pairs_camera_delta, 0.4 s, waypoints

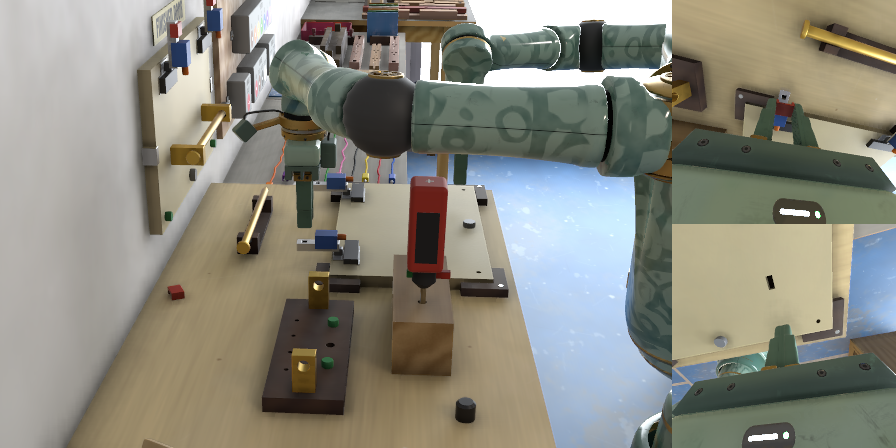R 207 -79 1591, 0 93 38, 6 -38 92, 0. L -44 -13 1374, 0 92 38, 4 -38 92, 23. Base. Camera 593, 0 -92 -38

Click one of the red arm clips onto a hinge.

R: position x=+0 y=+4 z=+2 rotation rx=+0.0 ry=-0.1 rz=+0.1 | L: position x=-1 y=+5 z=+2 rotation rx=+0.0 ry=-0.1 rz=+0.0 grip=-6 | base forward=+0 left=+0 turn_left=+0.0
